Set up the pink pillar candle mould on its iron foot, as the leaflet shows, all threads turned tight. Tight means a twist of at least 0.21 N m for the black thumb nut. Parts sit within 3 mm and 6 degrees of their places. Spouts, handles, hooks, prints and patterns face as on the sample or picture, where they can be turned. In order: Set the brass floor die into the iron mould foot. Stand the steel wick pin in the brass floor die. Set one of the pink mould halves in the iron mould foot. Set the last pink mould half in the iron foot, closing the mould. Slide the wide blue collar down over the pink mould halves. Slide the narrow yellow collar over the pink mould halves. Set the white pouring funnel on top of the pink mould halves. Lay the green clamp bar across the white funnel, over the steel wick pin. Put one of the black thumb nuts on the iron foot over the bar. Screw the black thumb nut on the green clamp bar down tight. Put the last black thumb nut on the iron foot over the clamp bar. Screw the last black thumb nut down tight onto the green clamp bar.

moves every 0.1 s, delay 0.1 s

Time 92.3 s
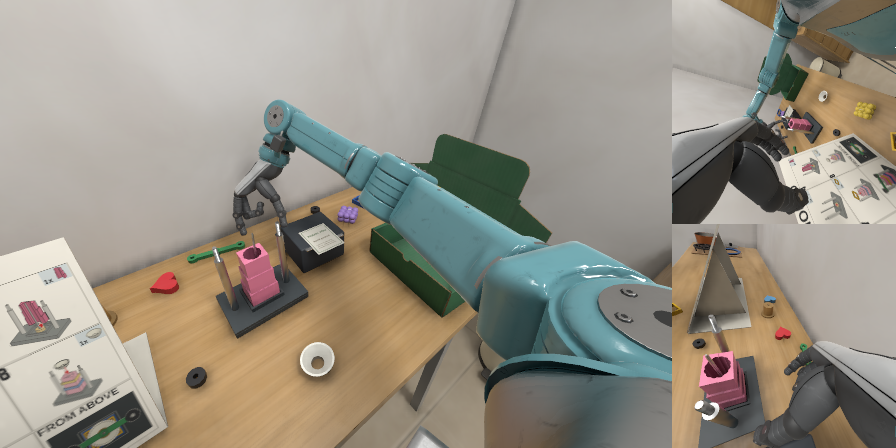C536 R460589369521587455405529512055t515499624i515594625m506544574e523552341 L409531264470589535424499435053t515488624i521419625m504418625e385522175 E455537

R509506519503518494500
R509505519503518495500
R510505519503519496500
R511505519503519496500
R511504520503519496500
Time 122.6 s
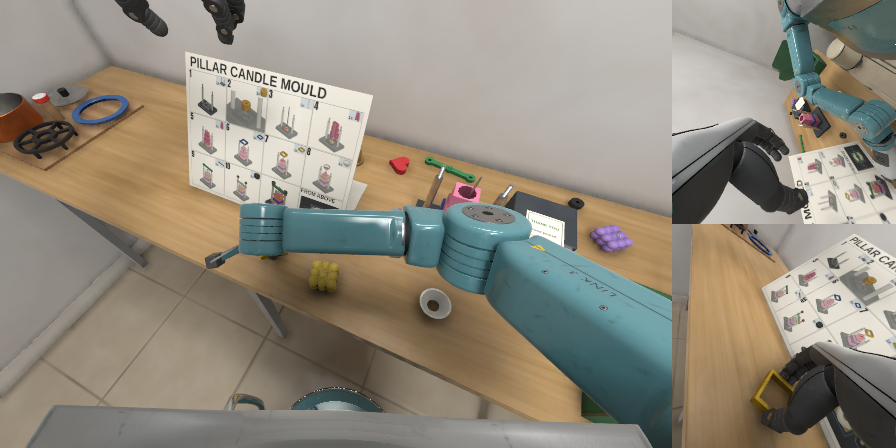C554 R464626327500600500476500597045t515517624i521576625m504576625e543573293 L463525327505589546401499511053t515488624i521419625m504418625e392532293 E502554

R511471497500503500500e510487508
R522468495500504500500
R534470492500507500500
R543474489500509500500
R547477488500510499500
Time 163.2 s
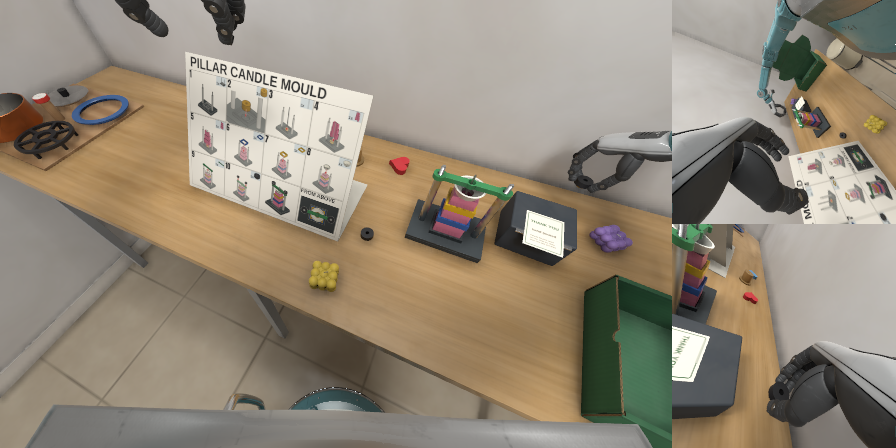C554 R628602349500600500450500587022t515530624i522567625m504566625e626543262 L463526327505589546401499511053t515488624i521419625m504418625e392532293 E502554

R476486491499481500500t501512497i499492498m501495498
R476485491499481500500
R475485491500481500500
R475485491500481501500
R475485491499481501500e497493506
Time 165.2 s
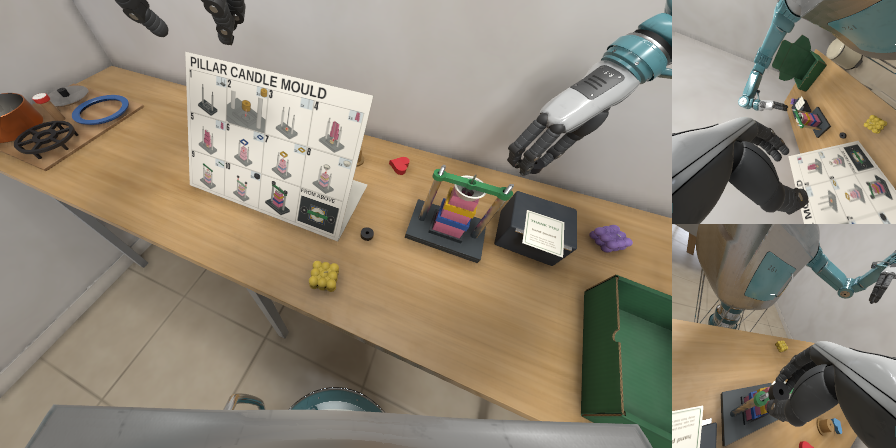C554 R577574331500600500405500468022t515530624i521568625m504566625e617535276 L463525327505589546401499511053t515488624i521419625m504418625e392532293 E502554

R499515500
hold
R500501500
hold
hold
hold
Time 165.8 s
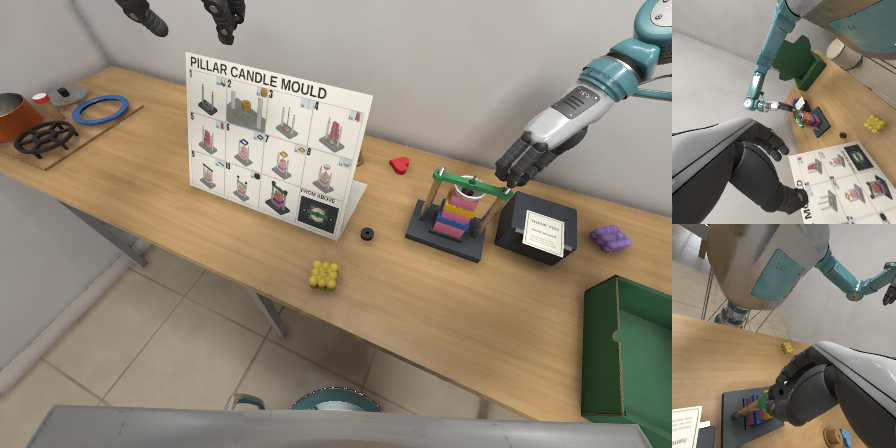C554 R575580330500600500406500465023t515529624i521568625m504566626e617538276 L463526327505589546401499511053t515488624i521419625m504418625e392532293 E502554

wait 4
R499502500
R499505500
R499507500
R500506500
R500503500
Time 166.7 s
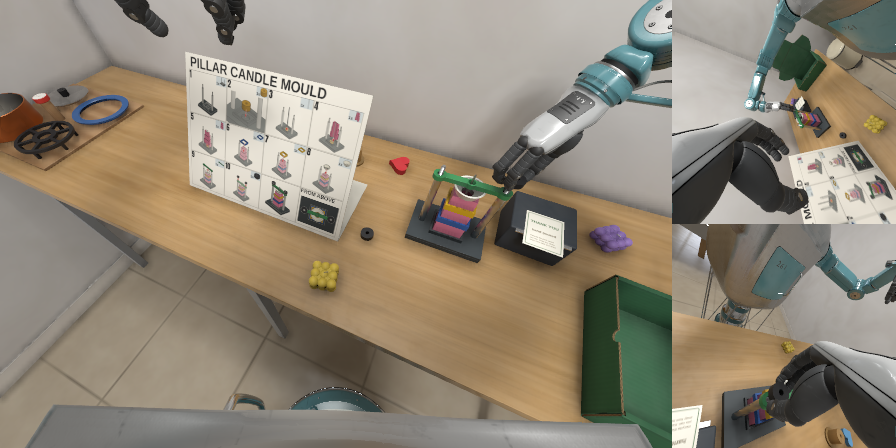C554 R575582331500600500406500465023t515529624i521568625m504566626e617538276 L463526327505589546401499511053t515488624i521419625m504418625e392532293 E502554

R500501500
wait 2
R500504500
R500507500
R500508500
R500506500
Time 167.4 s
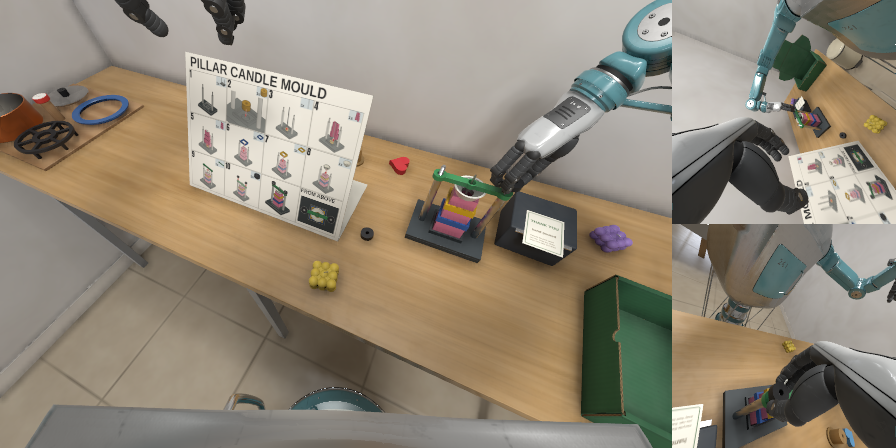C554 R575584331500600500406500465023t515529624i521568625m504566626e617539276 L463526327505589546401499511053t515488624i521419625m504418625e392532293 E502554

hold
R500501500
hold
hold
R500501500500523500500e514497482
R500501500500546500500
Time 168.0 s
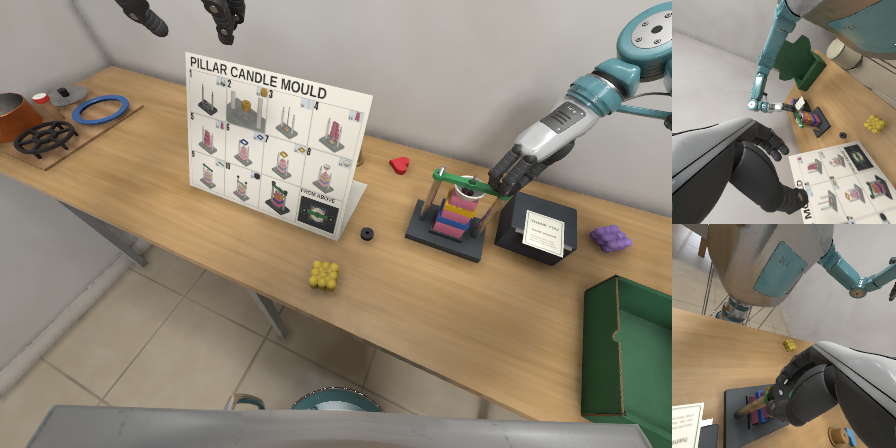C554 R575585331500600500405500468023t515529625i521567625m504565625e617540276 L463526327505589546401499511053t515488624i521419625m504418625e392532293 E502554

R500501499500557500500t501515496i500491498m501495498
R500500500500554501500t501517495i500490497
R499500500501535502500t502518494i499489497m501494497
R499500500501514501500
hold
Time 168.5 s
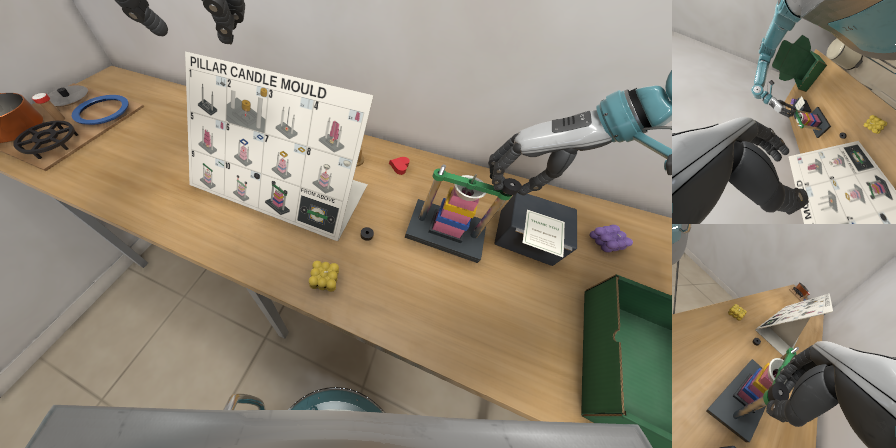C554 R575585331500600501410500545022t515529624i521567625m505565625e627538259 L463525327505589546401499511053t515488624i521419625m504418625e392532293 E502554

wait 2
Rt501510498i500495499m500497499
R500500500t500501500i501500500m500499500
Rt500499500i500501500m500501500
Rt500499500i500502500m500502500
Rt500498500i499502500m500503500
Rt500498500i500503500m500503500
Rt500494499i500504500m500504500
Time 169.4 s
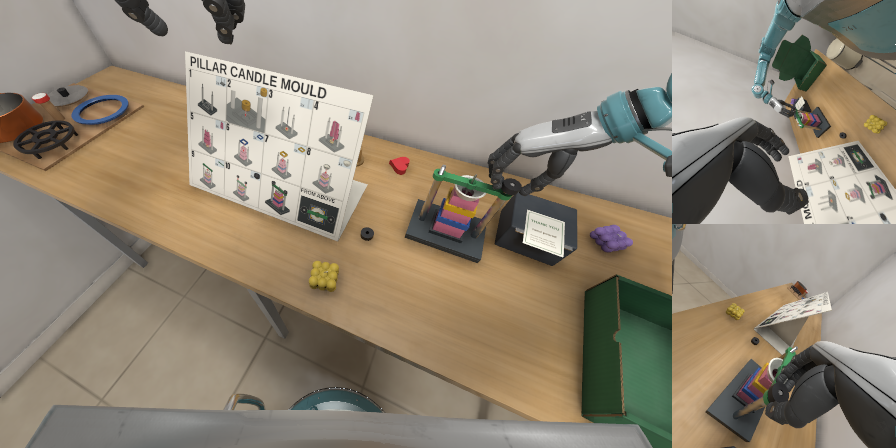C554 R574585330500600500411500545028t515526625i521569625m504568625e628538258 L463525327505589546401499511053t515488624i521419625m504418625e392532293 E502554

Rt500495500i500503500m500504500
Rt500497500i500501500
hold
R498500501500497500500
R493499503500491500500
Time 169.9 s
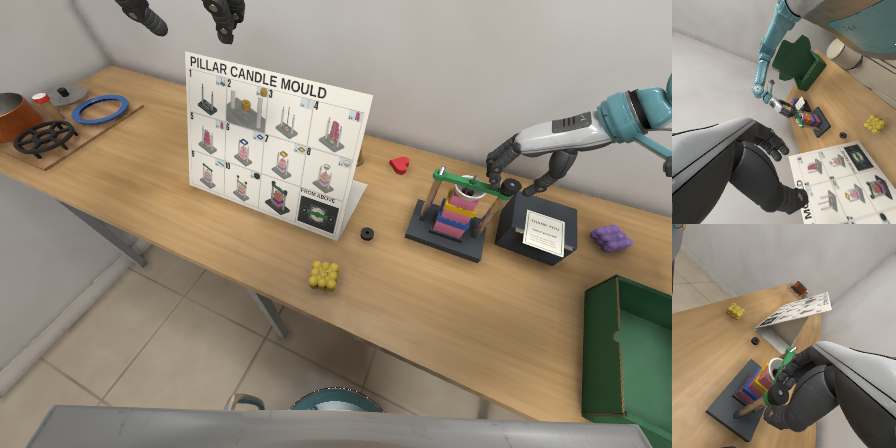C554 R574585330500600500411500545037t515521624i521572625m504572625e628538258 L463525327505589546401499511053t515488624i521419625m504418625e392532293 E502554

R489499501500486500500e493498515
R488499494500484500500e495497510
R501499484500483500500
R523500475500483500500t502506499
R527500481500483500500
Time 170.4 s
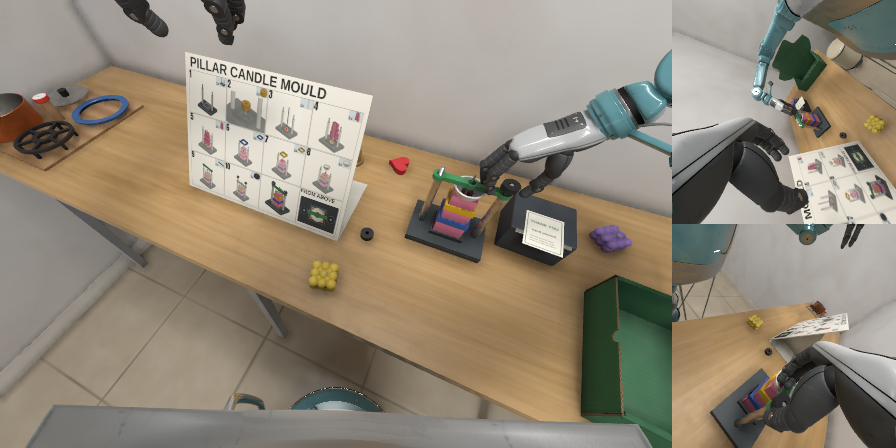C554 R573585327500600501402500520038t514519625i521572625m504572625e626538261 L463526327505589546401499511053t515488624i521419625m504418625e392532293 E502554

R510500498499484500500t501501500
R496501519499484500500
R493500535500484500500m499497499
R499500538500484499500
R507501530500484499500
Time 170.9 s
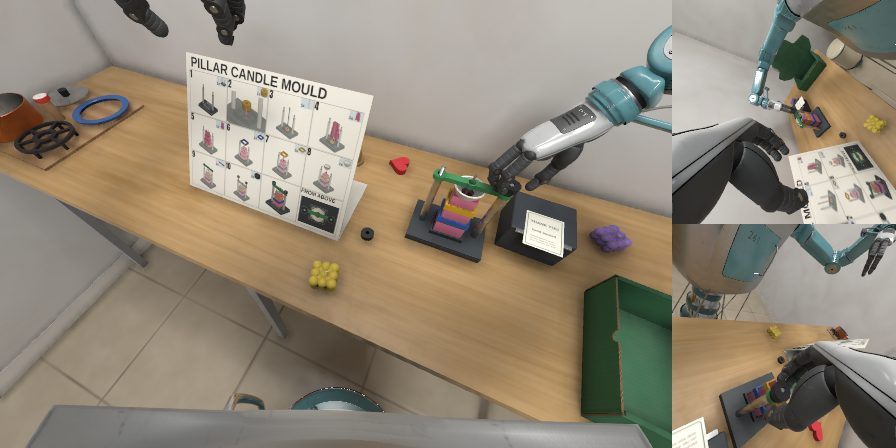C554 R576585332499600500401499490038t515521624i521575625m504573625e622539269 L463526327505589546401499511053t515488624i521419625m504418625e392532293 E502554

R500500511500484499500m500500501
R479500489500484500500i500495500e494497506
R474500478500487500500
R490500480
R503500485500499500500i500501500
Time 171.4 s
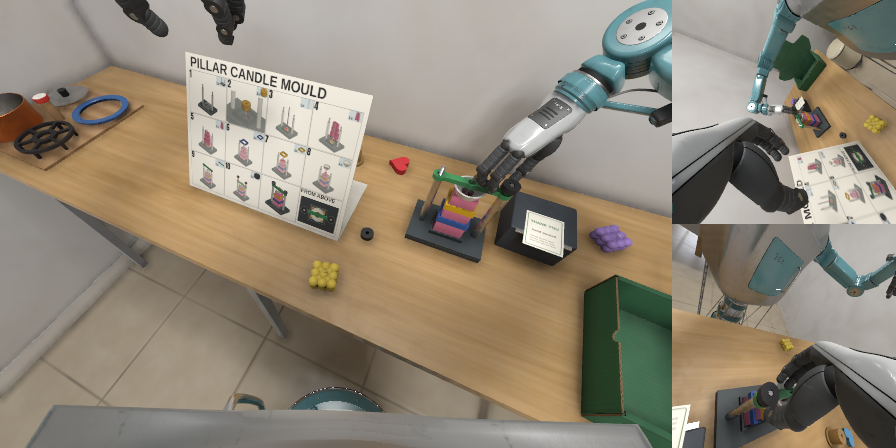C554 R571585332500600500406500465038t514519625i521571625m504572626e615539279 L463526327505589546401499511053t515488624i521419625m504418625e392532293 E502554

R503500484
R512500485t504505500
R531500489t505507499
R531500496
R508501502t500501500
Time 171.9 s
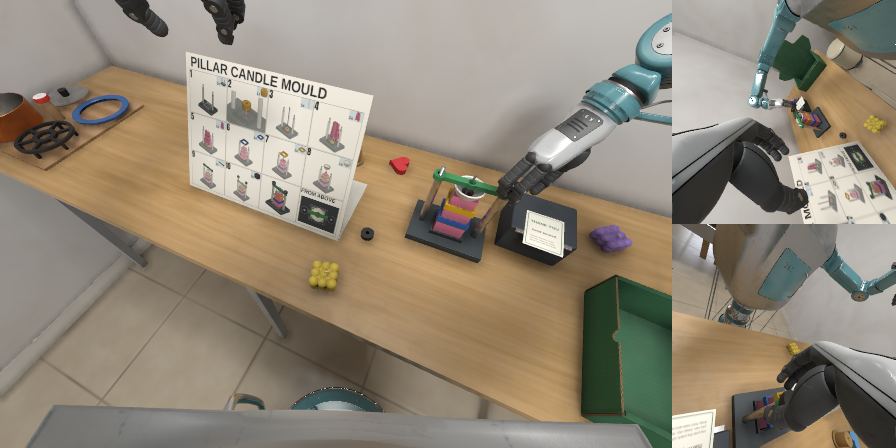C554 R580585326500600500407500465036t516522624i521572625m504573626e620539272 L463525327505589546401499511053t515488624i521419625m504418625e392532293 E502554

R487500514t499499500m500498499
R481500528m500497499
R489500534t499499500e476496529
R502500529m499495498
R499500512m500499499
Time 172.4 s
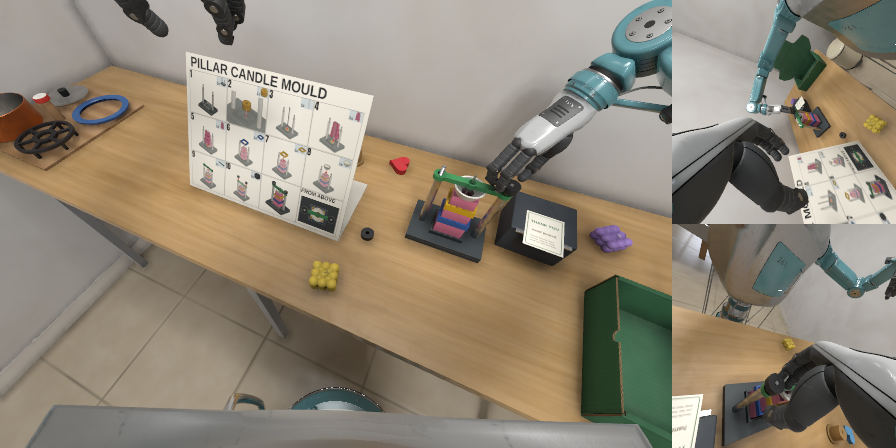C554 R576585336499600499407499464038t515522624i522577626m504572625e614540279 L463526327505589546401499511053t515488624i521419625m504418625e392532293 E502554

R482501489i500494499m500501500
R478500477i500494499m500501501
R492499480i500499500
R503500485
R503501484t504503500
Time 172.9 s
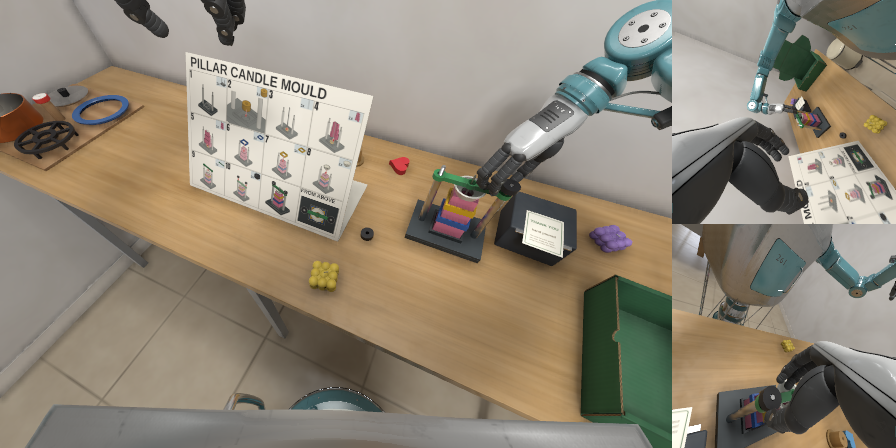C554 R571585331500600500406500465039t512518624i521571625m504572625e616540277 L463526327505589546401499511053t515488624i521419625m504418625e392532293 E502554

R512500484t505505500
R531500489t505507500
R531500497
R508501503t500501500e500497500
R487501513t499499500
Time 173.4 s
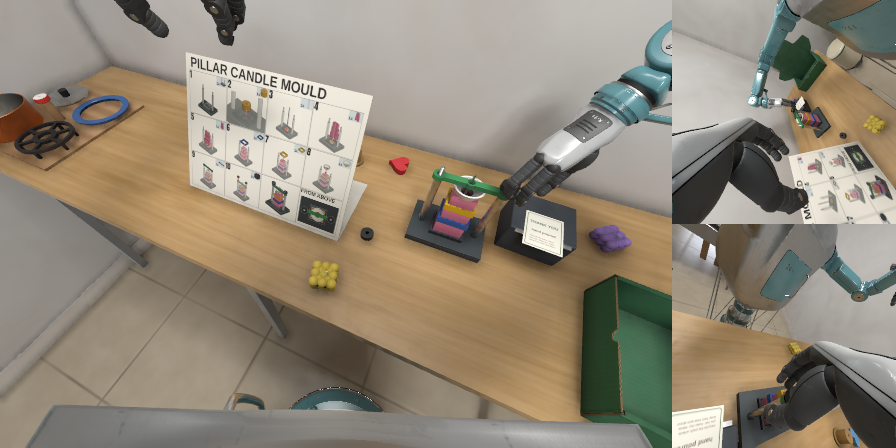C554 R581585326499600500406499465036t516522624i521572625m504575626e621540271 L463526328505589546401499511053t515488624i521419625m504418625e392532293 E502554

R482500528m500497499
R489500535
R501500530m500495499
R499500512m500499500
R482500489i499494499
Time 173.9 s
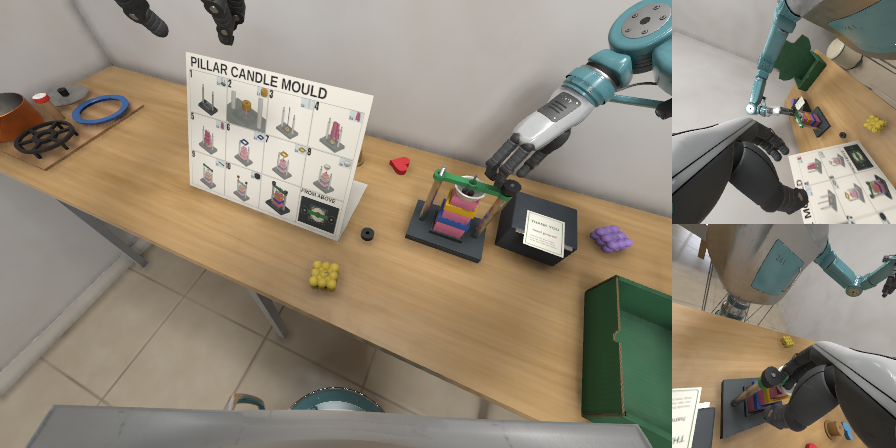C554 R577585338499600499406499465038t515521624i521576626m504571625e612539281 L463526327505589546401499511053t515488624i521419625m504418625e392532293 E502554

R478500477i500495499m500501500
R492500480i500499500
R503501485e511497488
R503501484i500501501
R512500484t504505500i500501500
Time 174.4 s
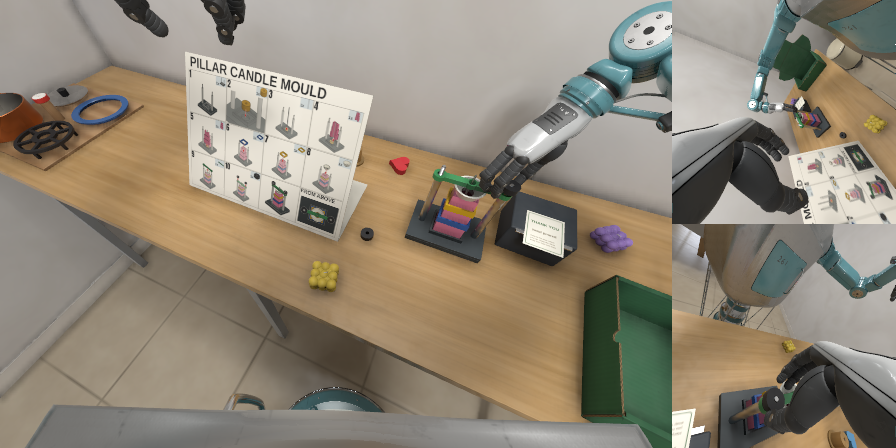C554 R572585329500600500406500465040t512517625i521572625m504572625e617539276 L463526327505589546401499511053t515488624i521419625m504418625e392532293 E502554

R531500489t505507499
R531500497
R508501503t500501500
R487500513t499499500
R481500527
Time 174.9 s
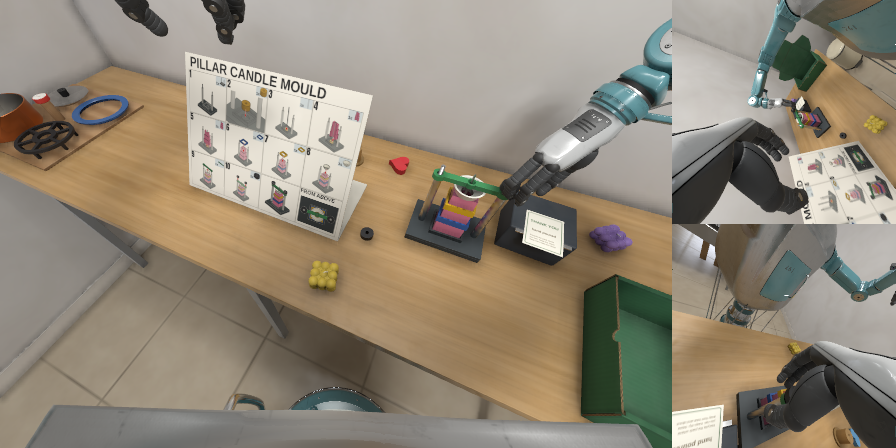C554 R580585326500600500407499464036t516522624i521572625m505574625e620539271 L463525327505589546401499511053t515488624i521419625m504418625e392532293 E502554

R489500535m499496499
R501501530m499495499
R499500512i499495500m500499500e492496508
R482500489
R475500479i500496500
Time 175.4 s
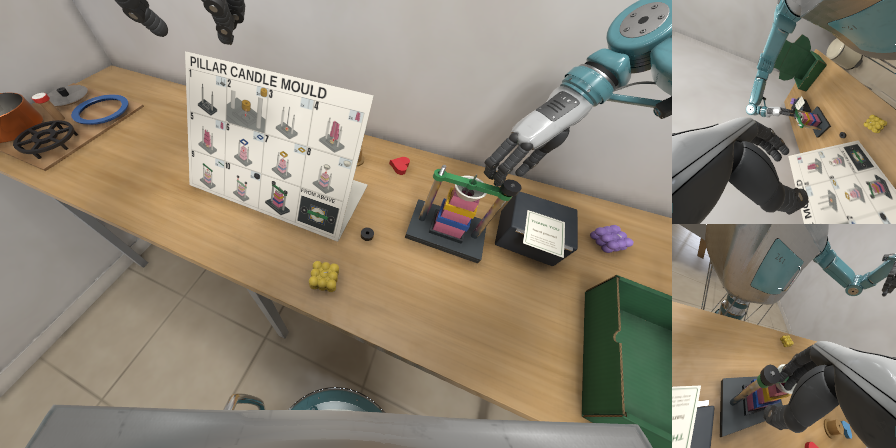C554 R575586337500600499406500465036t515522624i521573626m504571625e612539281 L463525327504589546401499511053t515488624i521419625m504418625e392532293 E502554

R484500486i500499499m500501500
Ri500501500
Rt502504500
Rt502505500
R500500499t502506500
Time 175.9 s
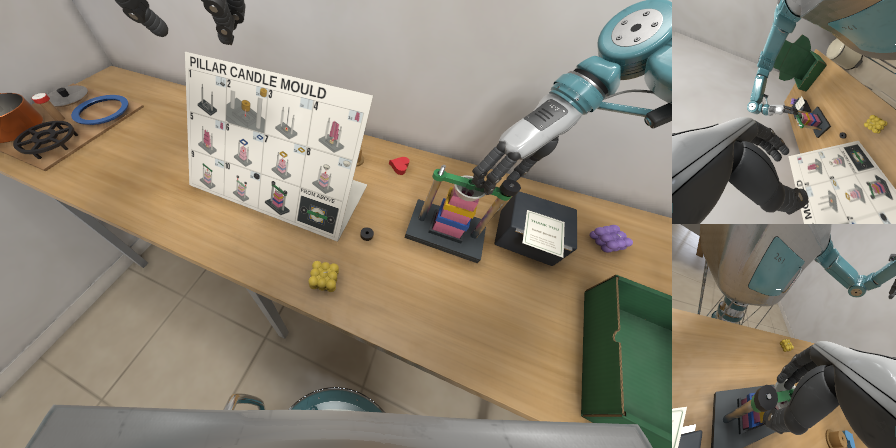C554 R570585332500600500406500465040t514517624i521572625m504572625e615539279 L463525327505589546401499511053t515488624i521419625m504418625e392532293 E502554

R504500495t503507500
R507500490t503507500
R506500485t504507500
R506500483t506508500
R521500486t507509499
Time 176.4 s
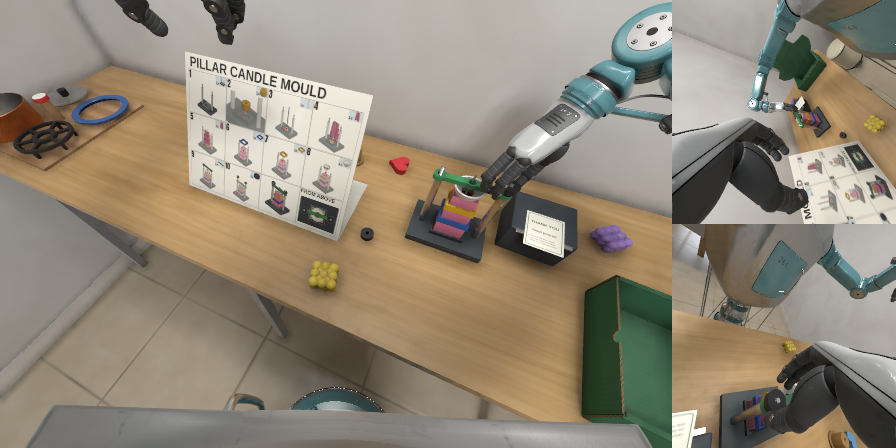C554 R572585328500600500406500465041t512517625i521572626m504572625e617539275 L463525327505589546401499511053t515488624i521419625m504418625e392532293 E502554

R534500493t505509499
R521501500t500501499
R496501507t498497500
R483500520t497496500m500497500e485497520
R483500533m499497500e476496530
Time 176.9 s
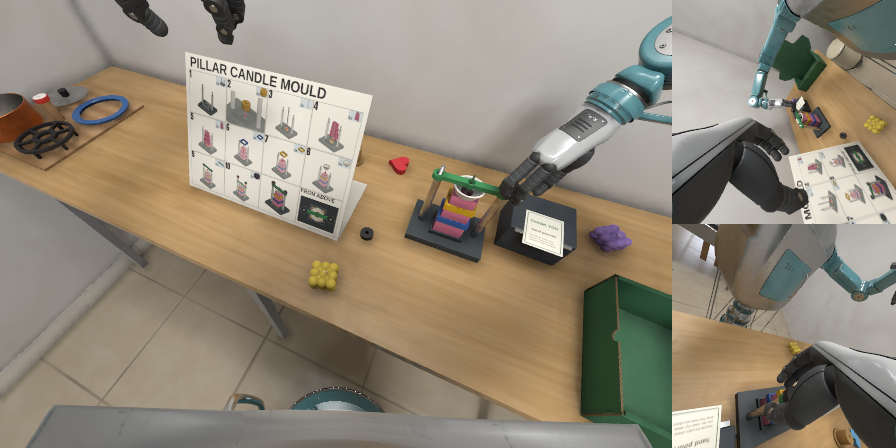C554 R579586327499600499407499464035t517524624i521572626m505575625e620540272 L463525327505589546401499511053t515488624i521419625m504418625e392532293 E502554

R495500533t499498500
R503501523
R492500500i500495499m500500499
R476500480i500495499m500501500
R482500477
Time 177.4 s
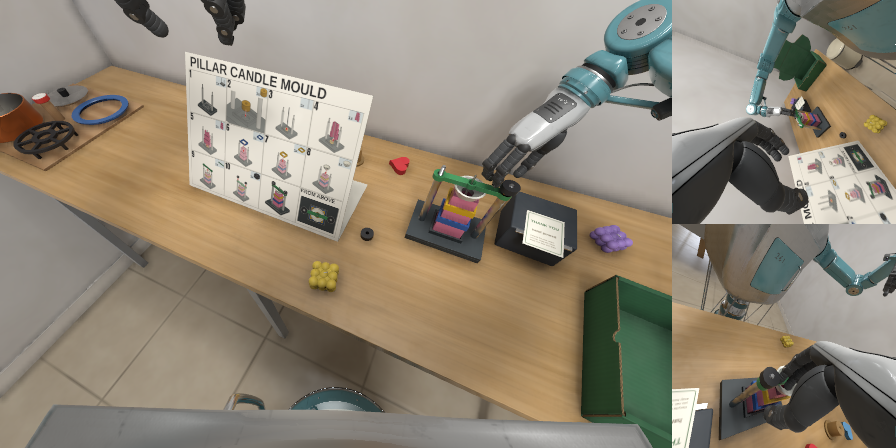C554 R574586336500600500406500465036t515522624i521572625m504572625e612539281 L463526327504589546401499511053t515488624i521419625m504418625e392532293 E502554

R499500483i501500500
R505500485i500501500
R506500483t504504500
R521500486t505506500
R535500493t505507500
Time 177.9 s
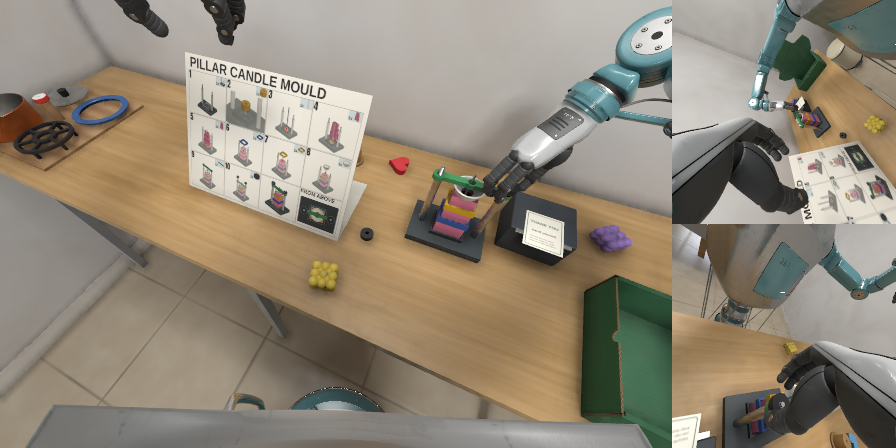C554 R573586327500600500407500464039t514518624i521572625m504573625e618540274 L463526327505589546401499511053t515488624i521419625m504418625e392532293 E502554

R521500501t501502500e504497494
R496501507e495496508
R483500520t499499500m500497499
R483500533t499499500m499497499
R495501533
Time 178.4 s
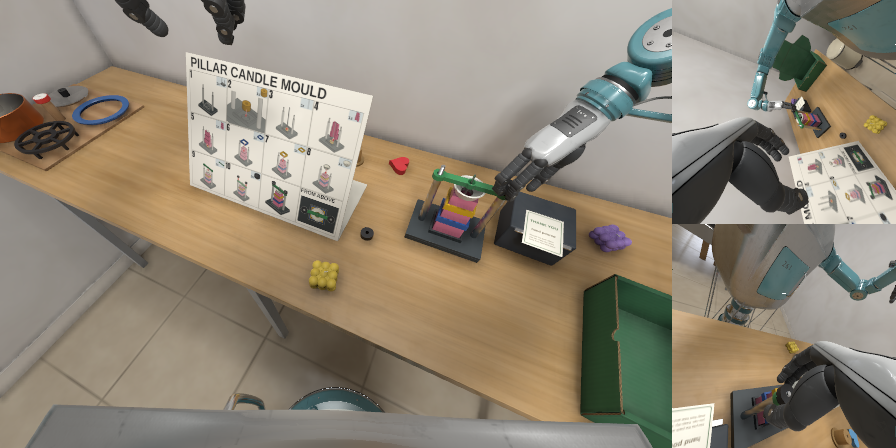C554 R576586333500600499407499464038t516522624i521575625m504574625e616539278 L463526327505589546401499511053t515488624i521419625m504418625e392532293 E502554

R503501523
R492500501i500494500
R476500481i500494500m500500501
R482500477
R499500482i500500499
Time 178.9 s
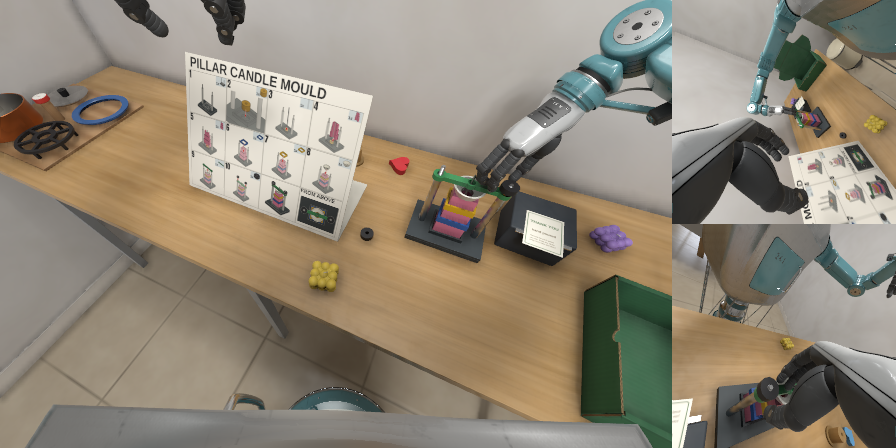C554 R571586333500600500407500465036t515521624i521571625m504572625e614540280 L463526327505589546401499511053t515488624i521419625m504418625e392532293 E502554

R505500485i500501500
R506500483t505504500
R520500487t505506500e511497486
R535500493t504507499e510496487
R521500501t501502500
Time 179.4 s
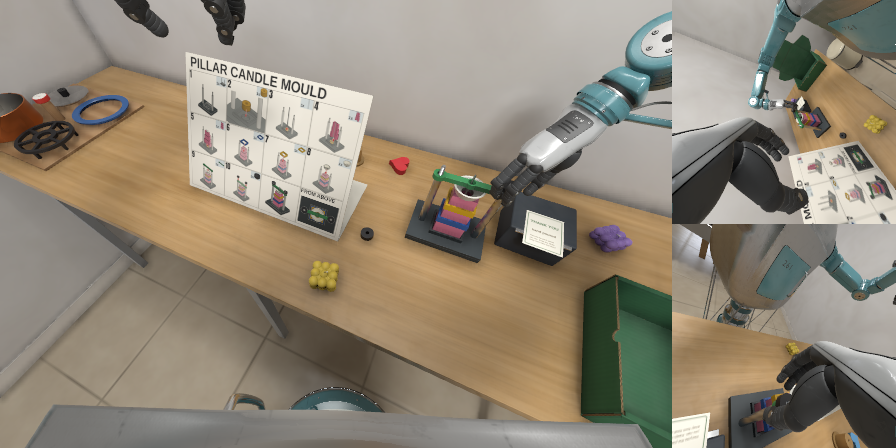C554 R578586326500600500406500465036t516521625i521572625m504572626e620540273 L463526327505589546401499511053t515488624i521419625m504418625e392532293 E502554

R496501507t499500500
R483501521t499498500m500497499
R484500533t499499500m500498499
R495500533m500495498
R502500523
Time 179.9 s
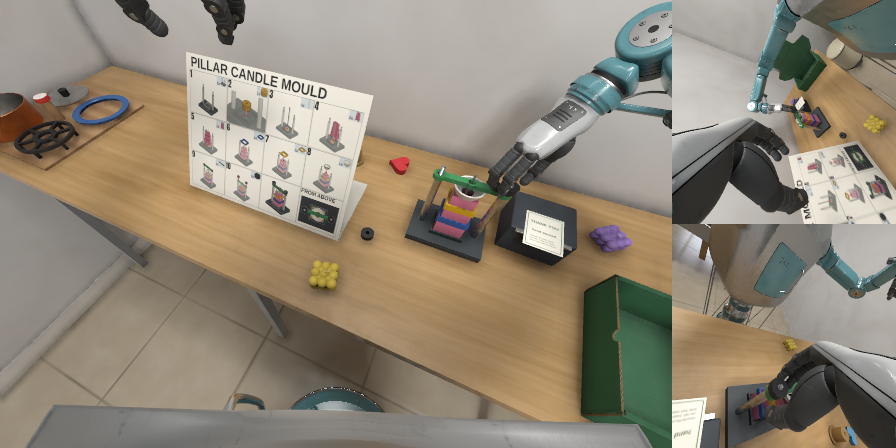C554 R576586334499600499407499464039t515521624i522577626m504573625e616540278 L463526327505589546401499511053t515488624i521419625m504418625e392532293 E502554

R491501501i499494499m499500500
R477500481i500494499m500501500
R483500477i500497500m500501501
R499500483i501500500e512498486
R504500485i500501500e511497487
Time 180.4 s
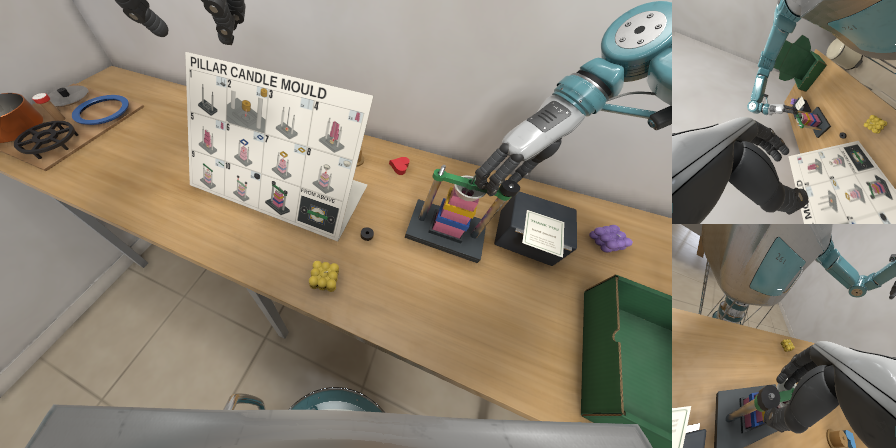C554 R571586331500600500406500465038t511518624i521571625m504572625e615540278 L463526327505589546401499511053t515488624i521419625m504418625e392532293 E502554

R506500483t506504500e511498487
R521500487t506506500e511499485
R535500493t505507499
R521500500t501502500
R496501507t499500500
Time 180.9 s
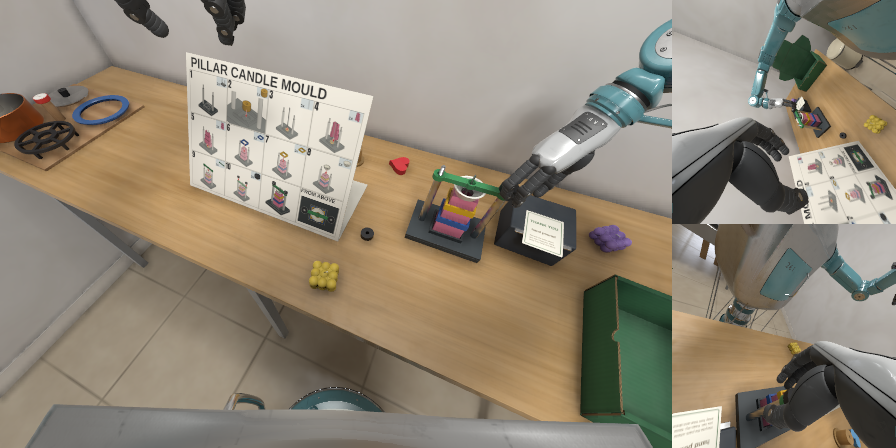C554 R581586326500600500406500465035t517523624i521572625m504574626e621540271 L463526328505589546401499511053t515488624i521419625m504418625e392532293 E502554

R482500521t499499500m500498499
R483499533t499499500
R494500534
R503500524m499498499
R492500500
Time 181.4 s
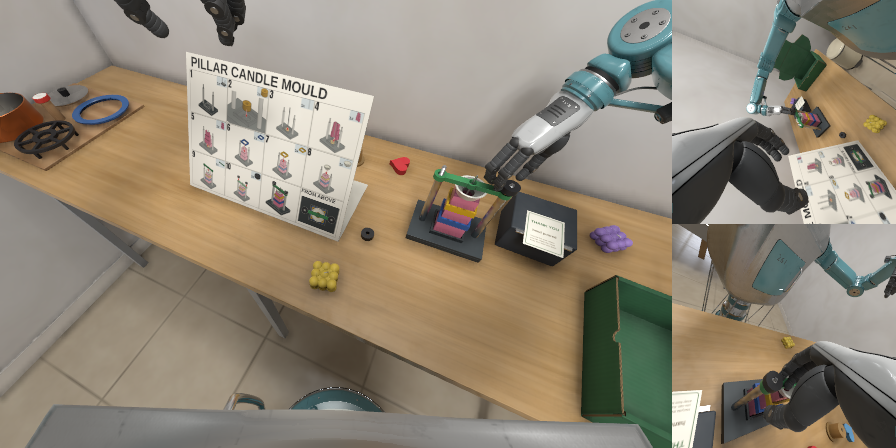C554 R576586337499600499407499464037t515522624i521576626m504572625e613540280 L463526327505589546401499511053t515488624i521419625m504418625e392532293 E502554

R477500481i500495499
R487500478i500498500m500501501e514498486
R507500487
R511500494i500501500
R505500498i500501500
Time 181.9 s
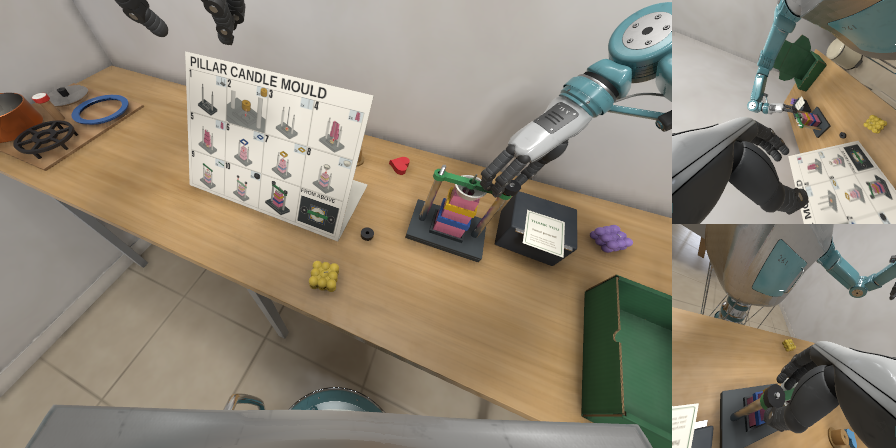C554 R574586331500600500406500465037t515521624i521571625m504573626e616539276 L463525327505589546401499511053t515488624i521419625m504418625e392532293 E502554

hold
hold
hold
Rt500505500i500496500m500494500
hold
Ri500496500m500494499
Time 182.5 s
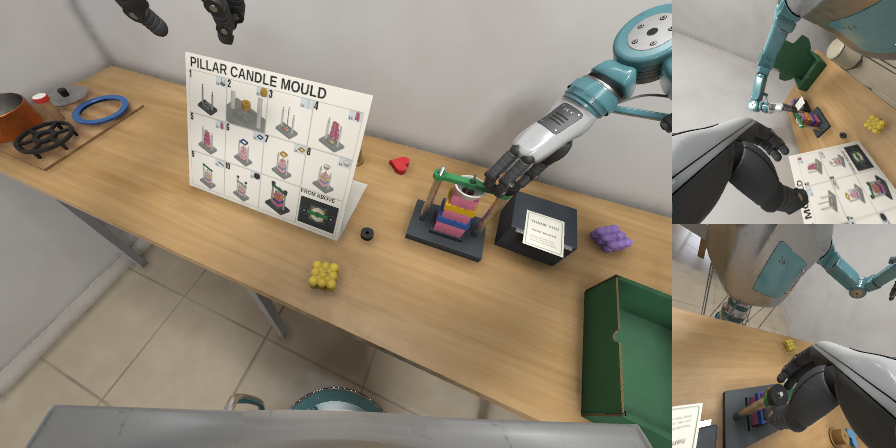C554 R574586331500600500406500465035t515522624i521571625m504572626e616540276 L463525327505589546401499511053t515488624i521419625m504418625e392532293 E502554

Rt500499500i500496500m500494499
Ri500496500m500495500
Ri500496500m500496500
Ri500496500m500495500
Ri500498500m501500500
Rt501514497i500493498m500496498
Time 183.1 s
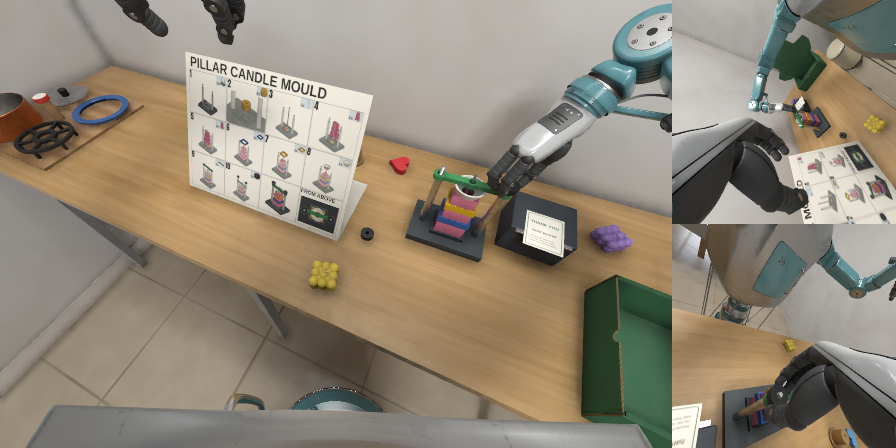C554 R574586331500600500406500465026t515523624i521564626m504562626e617540276 L463525327505589546401499511053t515488624i521419625m504418625e392532293 E502554

Rt502527492i499485494m500492496
Rt504536486i499478490m500488494
Rt502527491i499483493m501491496
R500499500500506500500t502523493i499485495m501492497
R500499500500518500500
R500500499500527500500i499486495
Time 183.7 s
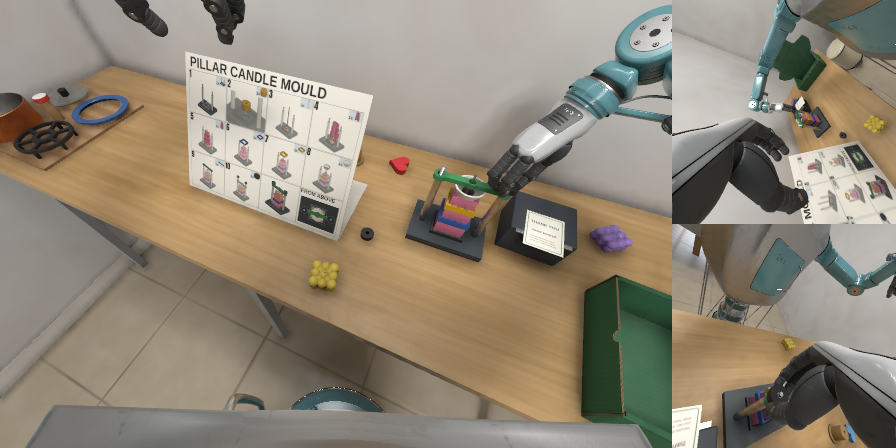C554 R574586331500600500404500471021t514526624i521563625m504562625e617540276 L463525327505589546401499511053t515488624i521419625m504418625e392532293 E502554

R500500499500530500500t504527491i499483494m501490496
R500500499500529500500t507530489i499482493m501488495
R500500499500529500500t510533487i499480492m501487494
R500500499500528500500m500486494e512494478
R500500499500527500500t513533487
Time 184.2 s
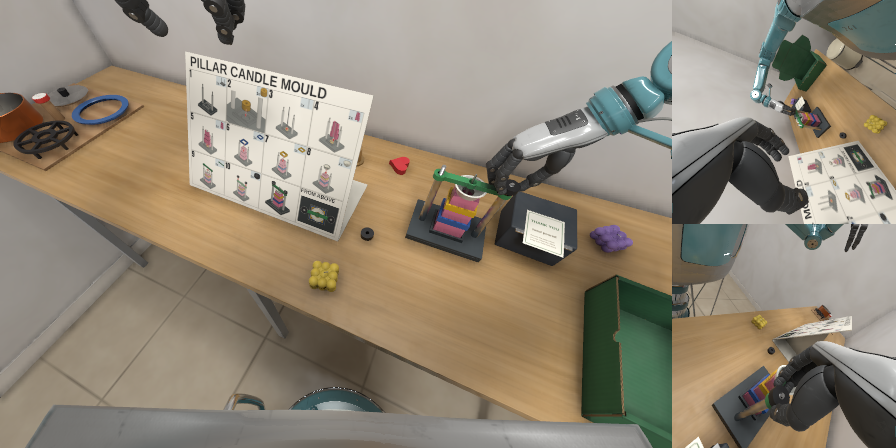C554 R574586330500600500402500522020t508527623i523561624m505563625e625540264 L463525327505589546401499511053t515488624i521419625m504418625e392532293 E502554

R499499499500526500500t515533487i497483492m500485493
R499499499500524500500
R500499499500518500500t518533486
R500499499500510500500
Rt520534486
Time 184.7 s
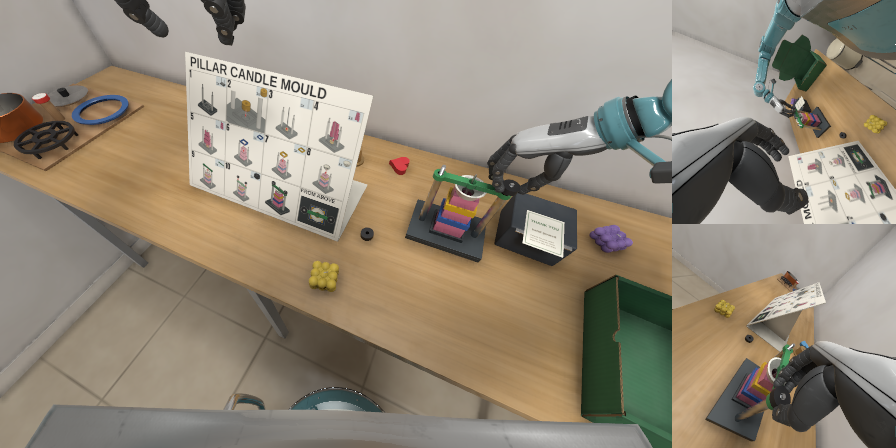C554 R574586330500600500418500557020t505527623i522560624m504564625e629538256 L463526327505589546401499511053t515488624i521419625m504418625e392532293 E502554

R500499499500501500500
Rt522534486
hold
Rt515526492i498487495m500488495
Rt506509499i499495499m500496499
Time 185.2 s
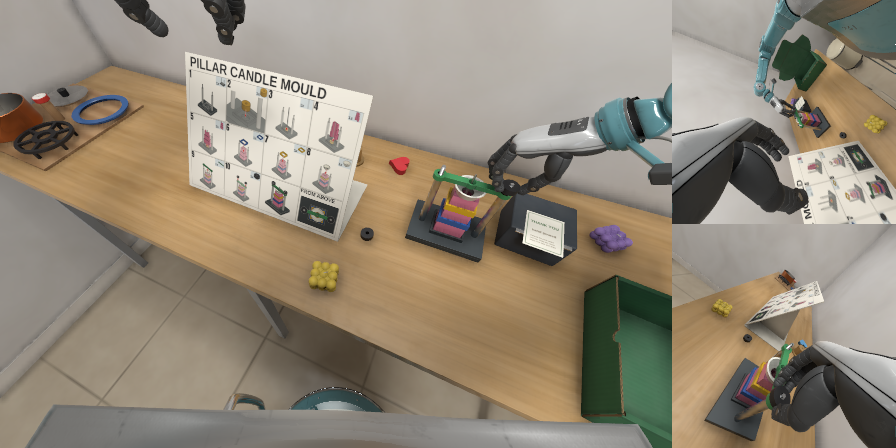C554 R574586330500600501418499557020t507527623i522560624m504564625e629538255 L463526327505589546401499511053t515488624i521419625m504418625e392532293 E502554

Rt499500500i500501500m500501500
Rt500499500m500501500
Rt501499500i500502500m500502500
R501500500t501498500i500502500m500502500
Rt503495500i500506500m500505499
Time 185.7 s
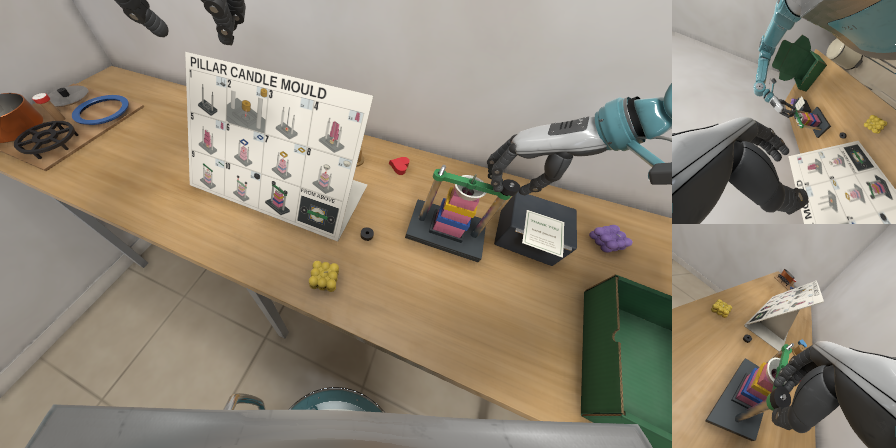C554 R573586330500600500418500558025t505524623i522562625m504567626e629538255 L463526327505589546401499511053t515488624i521419625m504418625e392532293 E502554

Rt506494500i499511500m500507499
Rt507496501i499510501
Rt506499501i499505501m500503500
Rt504501501
R501500501t503501500
